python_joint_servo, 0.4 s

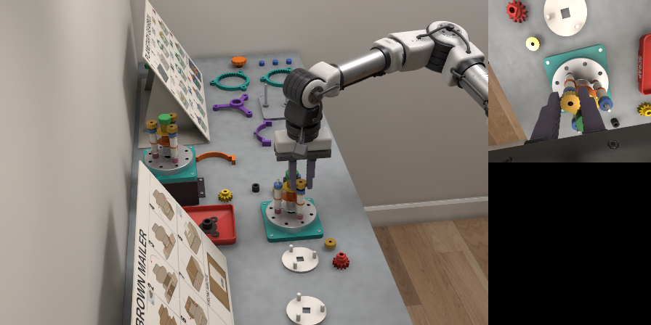R joints 82 104 -86 110 -76 89 -60, 659 -197 927, 0 0 -100, 100 -2 0, 24. Torso joints 580. Base. Camera 900 930 1740, -9 -83 -55, -99 12 -3
arm.servo_j([1.423, 1.811, -1.503, 1.920, -1.327, 1.549, -1.045])
arm.gripper.move(0.024)
torso.move(0.580)
base.move(0.000, 0.000, 0.000)

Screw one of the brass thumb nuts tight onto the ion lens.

arm.servo_j([1.422, 1.818, -1.507, 1.916, -1.321, 1.545, -0.948])
arm.gripper.move(0.039)
